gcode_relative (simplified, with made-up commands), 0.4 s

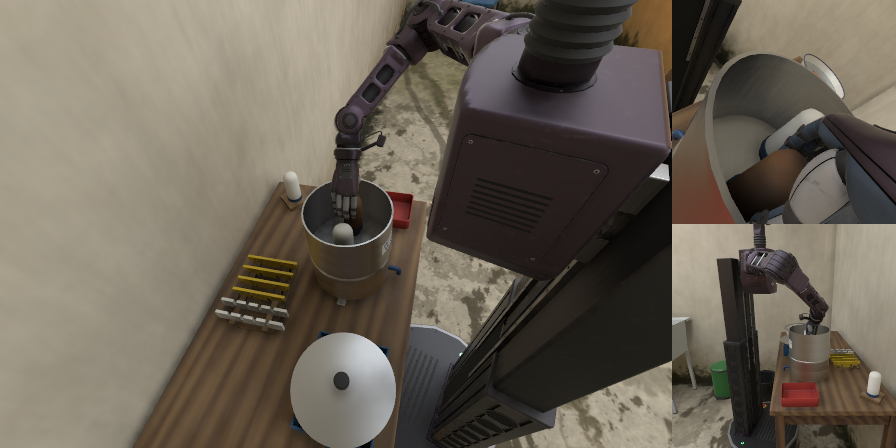R 343 -125 223, 0 -1 -100, -37 93 -1, 56, tips 13 5 105, 18 73 106, 3 74 106, -11 74 102, -23 74 92. Base. Camera 70 342 810, 37 -52 -77, -87 -49 -8

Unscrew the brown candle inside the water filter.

G91 G1 X-0.6 Y1.0 Z-0.6 A-0.2 B0.2 C-28.5 S55.2
